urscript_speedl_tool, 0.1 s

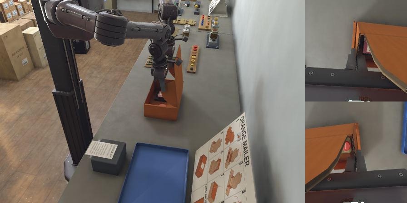R 59 664 945, 15 99 -3, -23 0 -97, 2. L 108 664 1171, 14 99 -3, -19 0 -98, 2. Base. Camera 851, 1 62 79, 100 -1 0

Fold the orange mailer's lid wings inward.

speedl(in_tool([-0.111, 0.001, 0.058, 0.03, 0.95, 0.04]), a=5) # right
rq_move(255) # right
speedl(in_tool([-0.108, 0.000, 0.052, -0.03, 0.92, 0.02]), a=5) # left
rq_move(255) # left
set_base([0.000, 0.000, 0.00])
